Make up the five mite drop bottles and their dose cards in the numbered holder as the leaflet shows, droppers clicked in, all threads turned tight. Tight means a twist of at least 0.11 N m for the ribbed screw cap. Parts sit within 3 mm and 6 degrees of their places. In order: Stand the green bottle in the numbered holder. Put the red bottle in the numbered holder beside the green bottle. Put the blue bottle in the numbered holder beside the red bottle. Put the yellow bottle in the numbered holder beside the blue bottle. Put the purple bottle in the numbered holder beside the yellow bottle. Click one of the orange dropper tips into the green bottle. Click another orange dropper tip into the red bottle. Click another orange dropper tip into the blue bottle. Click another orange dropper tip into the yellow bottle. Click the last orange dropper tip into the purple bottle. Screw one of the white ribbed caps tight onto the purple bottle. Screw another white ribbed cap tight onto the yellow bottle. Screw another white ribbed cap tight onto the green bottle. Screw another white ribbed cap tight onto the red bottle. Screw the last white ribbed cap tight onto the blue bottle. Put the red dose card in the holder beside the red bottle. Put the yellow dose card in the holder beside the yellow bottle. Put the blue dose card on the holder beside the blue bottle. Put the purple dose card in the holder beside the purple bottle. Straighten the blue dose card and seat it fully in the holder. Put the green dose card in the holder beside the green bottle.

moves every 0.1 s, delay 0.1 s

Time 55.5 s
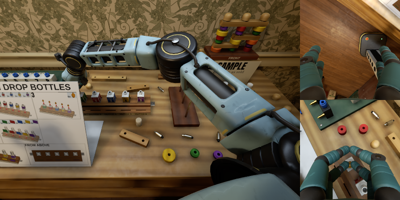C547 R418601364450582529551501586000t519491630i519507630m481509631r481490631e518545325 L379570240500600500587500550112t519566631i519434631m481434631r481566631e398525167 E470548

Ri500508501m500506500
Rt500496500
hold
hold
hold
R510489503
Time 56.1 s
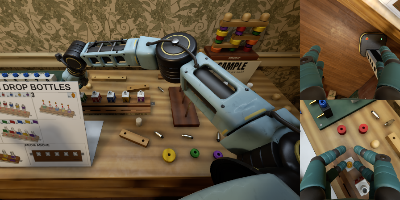C547 R419601364450582529551501586014t519485631i519515631m481515631r481485631e518545325 L379570240500600500587500550112t519566631i519434631m481434631r481566631e398525167 E470548

R521481509e517485506
R543480520e538484514
R564487530e556487518
R579495537e567495519
R586501541e571501515
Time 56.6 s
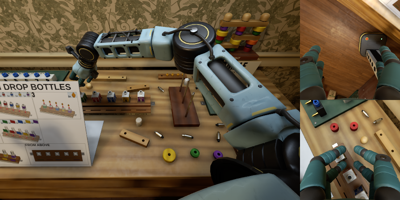C547 R435596372450581529551500586014t519485631i519515631m481515631r481485631e534540330 L379570241500600500587500550112t519566631i519434631m481434631r481566631e398525167 E470548

R588505542e569506510
R588507542e566510505
R588509542e561513501
R589510542e557515497
R589511542500500499500e551515494
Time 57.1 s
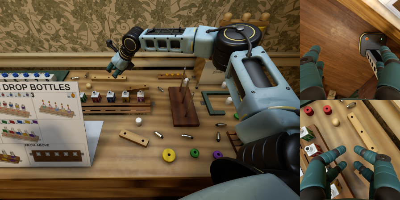C547 R468599388450581529550501586014t519485631i519515631m481515631r481485631e560543332 L379570240500600500587500550112t519566631i519434631m481434631r481566631e398526167 E470548

R589513542e545516492
R588514542e538516491
R587515541e530515492
R586516541
R584518540
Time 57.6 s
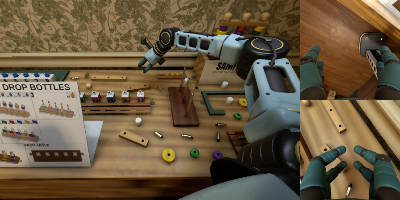C547 R501604405450582528550501586014t519485631i519515631m481515631r481485631e575549328 L379570240500600500587500550112t519566631i519434631m481434631r481566631e398525167 E470548

R577521537
R566523531
R546518520501500499500
hold
R510504503
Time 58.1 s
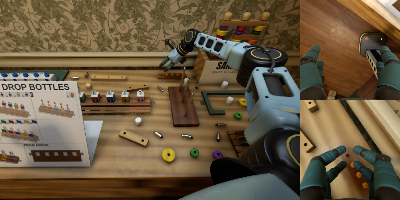C547 R525611416450582528550501587014t519485631i519515631m481515631r481485631e576555328 L379569240500600500587500550112t519566631i519434631m481434631r481566631e398525167 E470548

hold
hold
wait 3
R499499499
hold
R499499499
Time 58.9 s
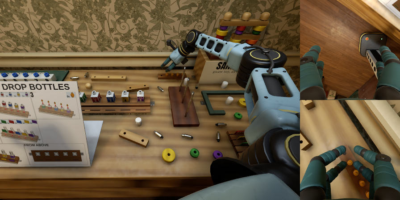C547 R525612416451582529550500586014t519485631i519515631m481515631r481485631e576555328 L379570240500600500587500550112t519566631i519434631m481434631r481566631e398525167 E470548

R499499499
hold
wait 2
R500503499
R500508499500499500500
R500513499
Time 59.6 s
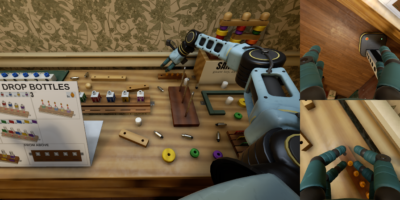C547 R525612416451582529550500587014t519485631i519515631m481515631r481485631e575556328 L379570240500600500587500550112t519566631i519434631m481434631r481566631e398525167 E470548

R500516499
R500514499
R501511499t500504500i500495500m500495500r500504500
R501507499
R500504499t500504500i500495500
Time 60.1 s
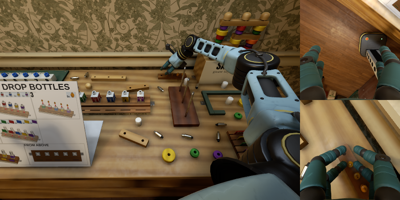C547 R525618416450582528550500587009t519488631i519512631m481512631r481487631e574558328 L379570240500600500587500550112t519566631i519434631m481434631r481566631e398525167 E470548

Rt500505500i500495500m500495500r500504500
Ri500495500m500495500r500504500
Rt500505500i500495500m500495500
Rt500503500i500498500m500499500r500499500
Rt500502499i500496498m500495498r500504498
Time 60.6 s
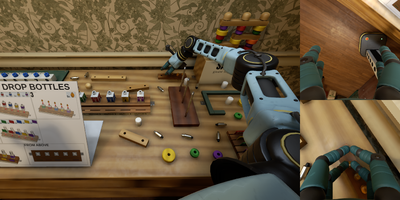C547 R525618416450582528550500587000t519493631i519507631m481508632r481490631e574558328 L379570240500600500587500550112t519566631i519434631m481434631r481566631e398525167 E470548

Rt500502498i500494497m500494497r500506497
Rt500504498i500493497m500492497r500508498
R499497498t500503499i500495498m500494498r500506499
R494484495
R485469490e508483498
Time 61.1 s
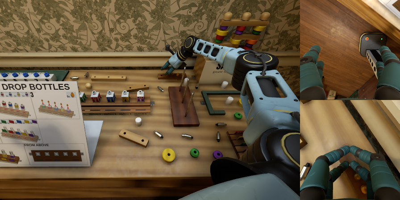C547 R524617416451582528550500587000t519493631i519506631m481508631r481491631e574558328 L379570240500600500587500550112t519566631i519434631m481434631r481566631e398525167 E470548

R466460478e510476496
R447458466
R432463457
R424469452i500496498
R420474450e484481505
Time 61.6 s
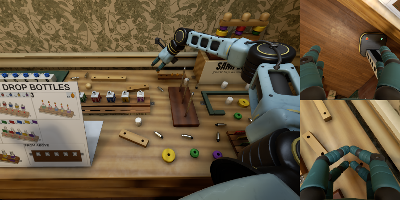C547 R505603405451582529550499587000t519493631i519506631m481507631r481491631e577550327 L379570241500600500587500550112t519566631i519434631m481434631r481566631e398526167 E470548

R418478449t500502499e476482507
R418480449499500501500e468480508
R418483449e460482509
R418485449e453482508
R417488448500500501500e448484506
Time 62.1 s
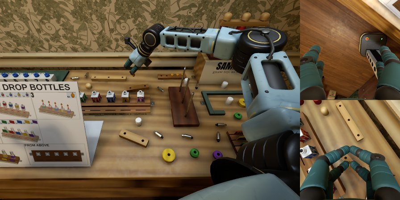C547 R472596386451582528550500587000t519493631i519506631m481507631r481491631e565542330 L379570240500600500587500550112t519566631i519434631m481434631r481566631e398526167 E470548

R417491448e442485503
R419494449e437488500
R425499453
R436504459i500497498
R456506471
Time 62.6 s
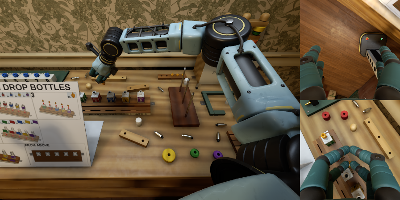C547 R442594368451582529550500586000t519493631i519506630m481507631r481491631e542538331 L379570240500600500587500550112t519566631i519434631m481434631r481566631e398526167 E470548

hold
hold
Ri500496499
hold
hold
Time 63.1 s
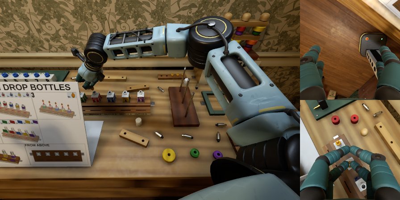C547 R436596364450582529550500587000t519493631i519506630m481507631r481491631e537539330 L379570240500600500587500550112t519566631i519434631m481434631r481566631e398526167 E470548

hold
hold
hold
R503500500
hold
hold
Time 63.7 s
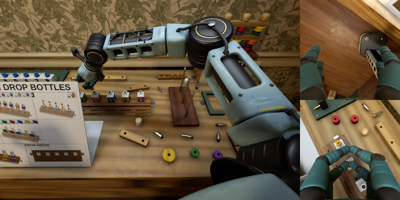C547 R436596364450582529550500587000t519493631i519506631m481507631r481491631e537539330 L379570240500600500587500550112t519566631i519434631m481434631r481566631e398526167 E470548

hold
R502502500
R502506500500500499500
R502509500
R502510499
R501510499
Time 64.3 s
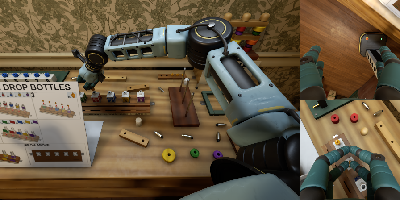C547 R436598364451582529550500587000t519493631i519506631m481507631r481491631e537540330 L379570240500600500587500550112t519566631i519434631m481434631r481566631e398526167 E470548

R501509499
R501509499i500497498
R502510500
R502511500
R502512500
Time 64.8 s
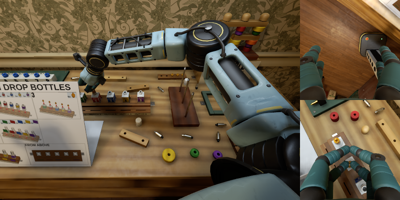C547 R436601364451582529550500587000t519493630i519506630m481507631r481490632e536541331 L379570241500600500587500550112t519566631i519434631m481434631r481566631e398526167 E470548

hold
hold
hold
R501506500 L501499500
hold
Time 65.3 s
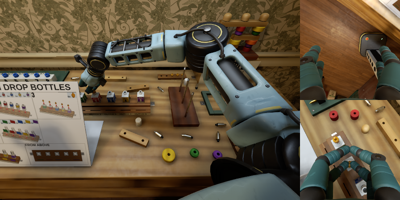C547 R436602364451582529550500587000t519493630i519507630m481507631r481490631e536542331 L379570241500600500587500550112t519566631i519434631m481434631r481566631e398526167 E470548

hold
R501502500e498497499
R501498500
R501494500
R501492500
Ri500496499
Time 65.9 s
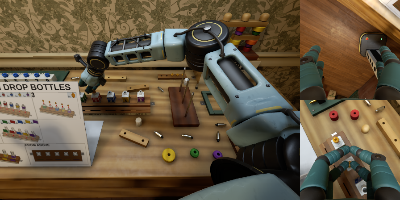C547 R436601364451583528550500587000t519493630i519507630m481507631r481490632e536540330 L379570241500600500587500550112t519566631i519434631m481434631r481566631e398526167 E470548

R502494499
hold
Rr500506497
hold
hold
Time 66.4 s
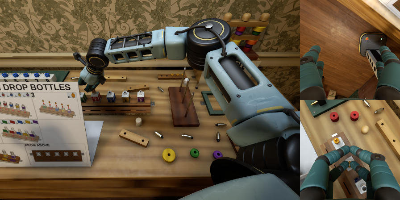C547 R436600364451582529550500587000t519493630i519506631m481507631r481490631e536540330 L379570240500600500587500550112t519566631i519434631m481434631r481566631e398526167 E470548

R501502499
R501503499
R501504499t500499499i500500499m500498498r500503498
R501503500t500494500i500506500m500503499r500498499
Rt500491501i500509501m500507500r500495500
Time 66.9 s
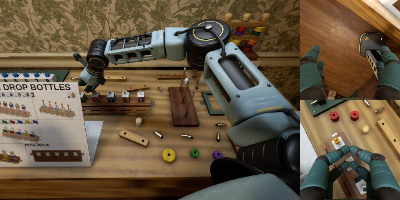C547 R436601364451582529550500587000t519492630i519507630m481508631r481490631e536540330 L379570240500600500587500550112t519566631i519434631m481434631r481566631e398526167 E470548

Ri500509501m500507500r500495500
R502500499i500505500
Rt500499500i500502500
hold
hold
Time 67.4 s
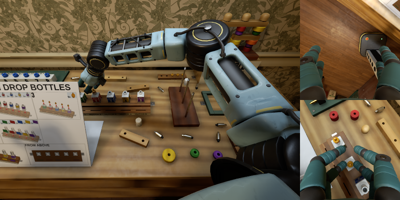C547 R436601364451582529550500587015t519484631i519515631m481515631r481485631e536540330 L379570240500600500587500550112t519566631i519434631m481434631r481566631e398526167 E470548

R508489503500501500500
R518481509500502500500
R538480520500504501500
R557487530500505501500e547496504
R571495538500506501500e555500503
R578501542500506500500e558504500
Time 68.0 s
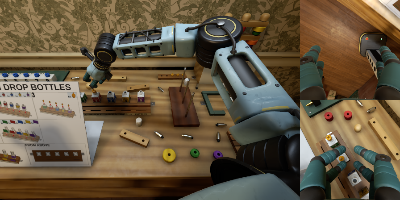C547 R447596370452582531553500584015t519484631i519515631m481515631r481485631e549538331 L379570240500600500587500550112t519566631i519434631m481434631r481566631e398526167 E470548

R581506543500506500500e557508497
R581508543500505499500e555512494
R581510543500505500500e550513492
R581511543499505499500e545514490
R581512543500505500500e539514490
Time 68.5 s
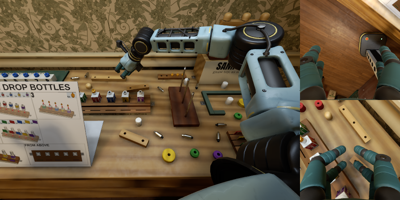C547 R478598387454582534559500580015t519484631i519515631m481515631r481485631e570542329 L379570240500600500587500550112t519566631i519434631m481434631r481566631e398526167 E470548

R581512543500505500500
R580514542500506500500
R580515542500506500500
R579517542500506499500
R578519541500506499500
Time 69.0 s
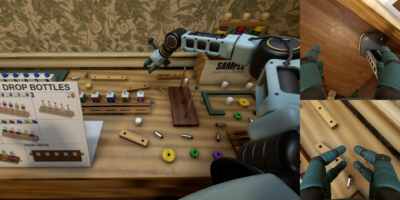C547 R508604404456582537565501576015t519484631i519515631m481515631r481485631e582548325 L379570240500600500587500550112t519566631i519434631m481434631r481566631e398526167 E470548

R571522537501506499500e504510498
R560523531501506500500e500509500
R540517521e497508503
R522510511
hold
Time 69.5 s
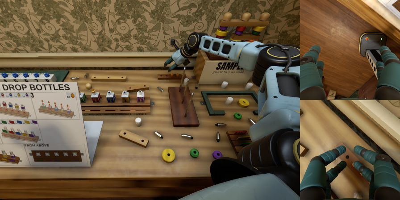C547 R532612416458582540570501572015t519485631i519515631m481515631r481485631e583552324 L379570240500600500587500550112t519566631i519434631m481434631r481566631e397526167 E470548

hold
hold
hold
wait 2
R499499498
hold
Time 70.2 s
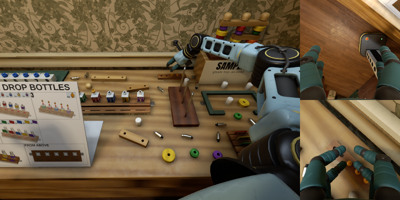C547 R533612417459582540570500571015t519485631i519515631m481515631r481485631e583553324 L379570240500600500587500550112t519566631i519434631m481434631r481566631e398526167 E470548

hold
R500499499
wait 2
R500503499
R499507499500501500500
R499512499
R500514499
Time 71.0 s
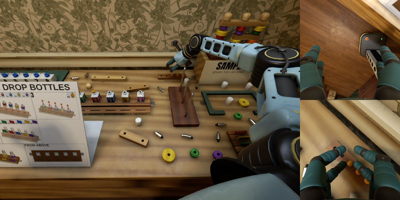C547 R533613417459582540570500571015t519485631i519515631m481515631r481485631e583553325 L379570240500600500587500550112t519566631i519434631m481434631r481566631e398526167 E470548

R500513499
R501511499t500505500i500495500m500495500r500505500
R500506499
R500504498t500505500i500495500
Rt500505500i500495500m500495500r500505500
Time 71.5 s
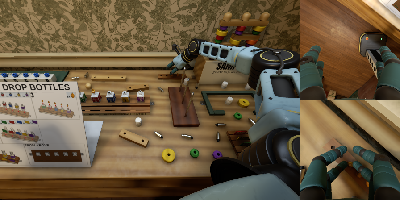C547 R533618417459582541571500571007t519489631i519512631m481511631r481488631e582555325 L379570240500600500587500550112t519566631i519434631m481434631r481566631e398526167 E470548

Rt500505500i500495500m500495500r500505500
Rt500505500i500495500m500495500r500505500
Rt500501499i500498499m500498499r500502499
Rt500503498i500494497m500494497r500506497
hold
Rm500494497r500506497
R500497499t500502499i500497498m500496498r500504498
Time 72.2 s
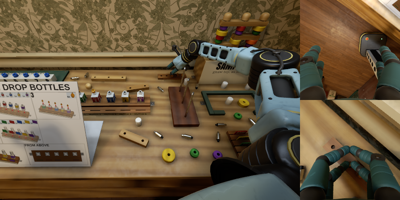C547 R533618417459582540571500571000t519494630i519506630m481508631r481492631e582555325 L379570240500600500587500550112t519566631i519434631m481434631r481566631e398526167 E470548

R496485496
R489471491
R472462480500501499500i500497499
R454459468500502500500e506479496
R439463459e501478498
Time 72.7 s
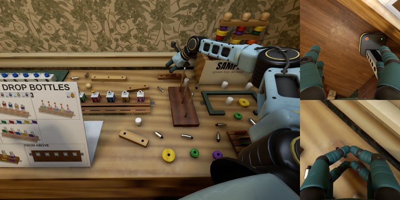C547 R528611414460582541571500570000t519494630i519507630m481508631r481492631e584551323 L379570240500600500587500550112t519566631i519434631m481434631r481566631e397526167 E470548

R432468453500502500500
R428474451500502500500
R427478449500502500500
R426481449e474483510
R426483449500502501500e466481512
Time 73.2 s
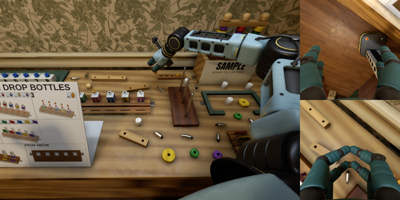C547 R501600396462582542573499568000t519494630i519507630m481508631r481492631e580544325 L379570241500600500587500550112t519566631i519434631m481434631r481566631e398526167 E470548

R426486449e460480512
R426489448499502500500
R426491448499502500500
R427494448
R433501453500502501500e441491506
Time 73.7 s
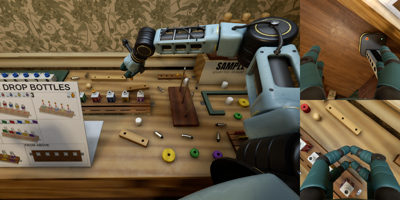C547 R472595377463582543575499566000t519494630i519507630m481508631r481492631e562537330 L379570241500600500587500550112t519566631i519434631m481434631r481566631e398526167 E470548

R443506460500502501500e448492502
R462507472e462495500
R480504484e479499500
hold
hold
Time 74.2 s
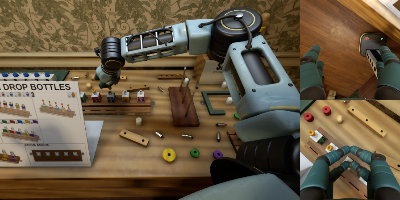C547 R454596365464582544577500564000t519494630i519507630m481508631r481492631e549535331 L379570240500600500587500550112t519566631i519434631m481434631r481566631e398526167 E470548

hold
hold
hold
hold
R502500500
R503500500
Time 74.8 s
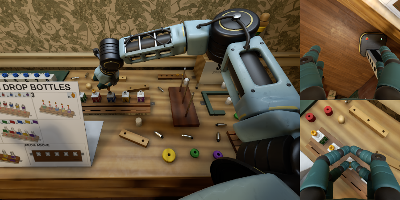C547 R454596365463582544577500564000t519494630i519507630m481508631r481492631e549535331 L379570240500600500587500550112t519566631i519434631m481434631r481566631e398526167 E470548

hold
hold
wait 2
R501501500
R501504500501500501500
R501507500
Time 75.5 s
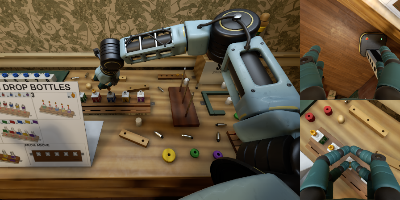C547 R454597365463582544577500564000t519494630i519507630m481508631r481492631e549535331 L379570240500600500587500550112t519566631i519434631m481434631r481566631e398526167 E470548

R501509499
R501509499500500500500
R501509499
R501509500
R501509500
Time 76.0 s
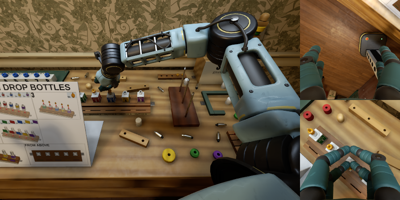C547 R454600365463582544577500564000t519494630i519507630m481507630r481493630e549537331 L379570240500600500587500550112t519566631i519434631m481434631r481566631e398526167 E470548

R501510500
R501511500
hold
hold
hold
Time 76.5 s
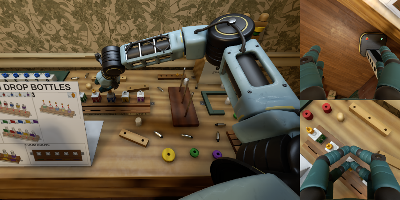C547 R454601366463581544577500564000t519494630i519507630m481507629r481494629e548538332 L379570241500600500587500550112t519566631i519434631m481434631r481566631e397526168 E470548

R502511500
R502513500
hold
hold
hold
R502510500
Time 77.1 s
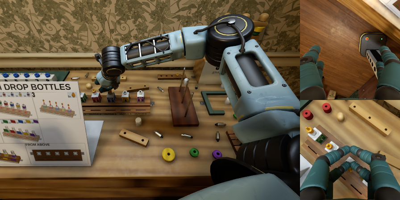C547 R454601366463581544576500564000t519494630i519507630m481508629r481494629e548538332 L379570241500600500587500550112t519566631i519434631m481434631r481566631e397526168 E470548

R502508500
R502506501
R502504501
R502503500
R502502500
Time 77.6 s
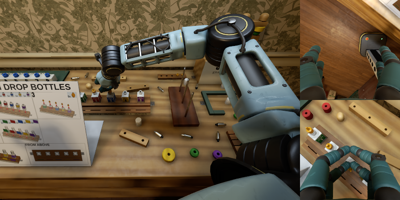C547 R454601366463582544577500564000t519494630i519507630m481507629r481493629e548538332 L379570241500600500587500550112t519566631i519434631m481434631r481566631e398526168 E470548

R501501500
R501500500
R501499500
R501498500
R502496500
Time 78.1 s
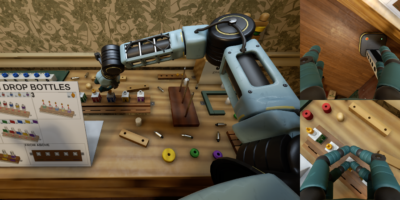C547 R454600365463582544577500564000t519494630i519507630m481507630r481493630e548538331 L379570241500600500587500550112t519566631i519434631m481434631r481566631e398526167 E470548

R502494499
R502491499t500498500i500500499m500501500r500499500
R501489499t500493501i500506501m500507501r500493501e500493498
R501488499t500489501i500510501m500510501r500489501
R501488500i500510501m500509501
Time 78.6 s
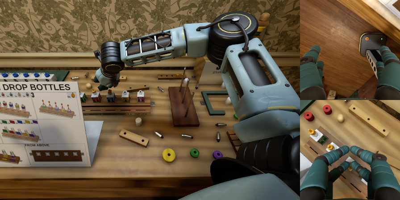C547 R454597365463582544577500564008t519488631i519511631m481512631r481488631e549536331 L379570240500600500587500550112t519566631i519434631m481434631r481566631e398526167 E470548

R501491500
Rm500503500
hold
hold
hold
R502497498500478500500t500494500i500506500m500506500r500494500
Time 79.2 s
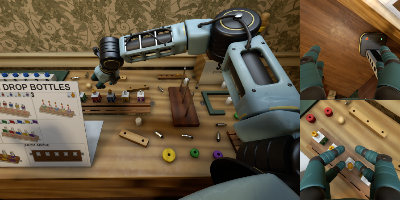C547 R454595365463582544577500564019t519482631i519518631m481518631r481482631e549535330 L379570240500600500587500550112t519566631i519434631m481434631r481566631e398526167 E470548

R503495497500456500500
R504494497500438500500
R504494497500430501500
R502495497500427502500
R500496496500425502500e476530505
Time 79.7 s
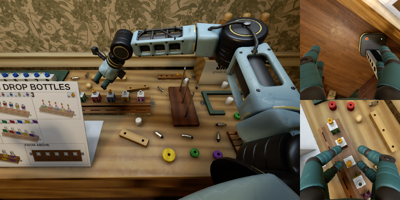C547 R454594363447583514525499597031t519476631i519524631m481523631r481476631e556543332 L379570240500600500587500550112t519566631i519434631m481434631r481566631e398526167 E470548

R499497495499424503500e452526503
R498498495499428503500e434518497
R499499494498447503500
R499500494499469502500
R501499495499486501500
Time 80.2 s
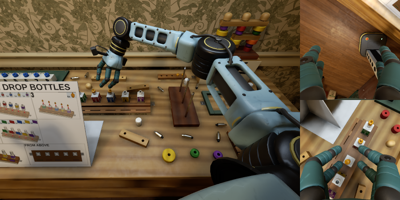C547 R454593361454582466440500580031t519476631i519524631m481524631r481476631e539550332 L379570240500600500587500550112t519566631i519434631m481434631r481566631e398526167 E470548

hold
hold
R501500500
hold
hold
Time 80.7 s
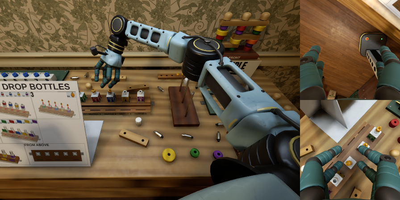C547 R454593361457582462434500575031t519476631i519524631m481524631r481476631e536550331 L379569240500600500587500550112t519566631i519434631m481434631r481566631e398525167 E470548

hold
R502504498
R502508498
R502513498
R501514499
